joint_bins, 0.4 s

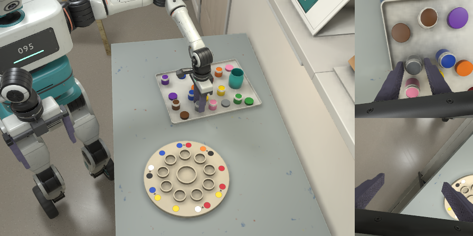R joints 115 25 -94 87 -68 98 -118, 466 -100 313, 0 0 -100, 0 100 0, 128. L joints 102 76 -125 88 -86 67 -99, 415 511 33, 0 0 -100, -95 32 0, 46. Torso joints 377. Camera 1108 -157 1123, -49 39 -78, 62 79 1

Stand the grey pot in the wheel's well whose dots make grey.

128 128 128 128 128 128 128 255 128 128 128 128 128 128 128 57 128
